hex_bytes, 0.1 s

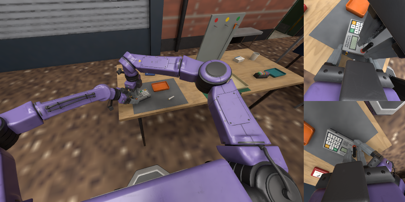R -100 454 421, 0 100 0, -35 0 -94, 18. L -117 503 437, 61 67 41, 56 0 -83, 71. Camera 1347, 0 78 63, 100 0 0

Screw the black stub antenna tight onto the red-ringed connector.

80080080080480255ACDD8008008008008008005A7
